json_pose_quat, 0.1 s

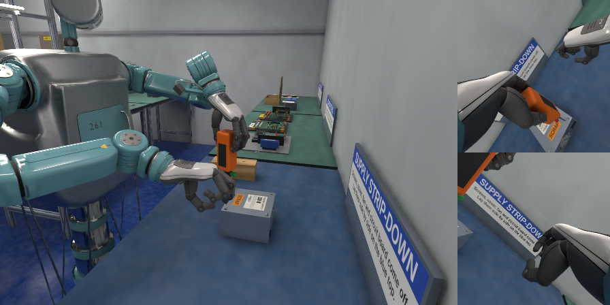R 562 -205 198, 50 4 -86, 86 7 50, 9, tips 17 30 106, 18 64 108, 6 43 74. L 524 -22 275, -1 0 -100, -93 36 1, 35, tips 15 -20 124, 20 -70 125, 3 -70 125. Base. Camera 713 -690 500, -25 91 -33, 96 27 2
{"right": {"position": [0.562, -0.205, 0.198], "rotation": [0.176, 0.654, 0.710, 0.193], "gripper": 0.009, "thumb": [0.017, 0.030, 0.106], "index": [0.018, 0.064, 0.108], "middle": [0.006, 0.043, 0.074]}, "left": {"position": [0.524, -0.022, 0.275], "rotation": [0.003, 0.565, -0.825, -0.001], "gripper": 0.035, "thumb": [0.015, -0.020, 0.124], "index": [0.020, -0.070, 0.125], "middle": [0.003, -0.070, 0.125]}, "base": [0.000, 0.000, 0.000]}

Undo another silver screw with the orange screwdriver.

{"right": {"thumb": [0.017, 0.029, 0.107], "middle": [0.006, 0.044, 0.074]}, "left": {"position": [0.524, -0.030, 0.275], "gripper": 0.020, "thumb": [0.021, -0.071, 0.099], "index": [0.020, -0.036, 0.110], "middle": [0.005, -0.052, 0.118]}}
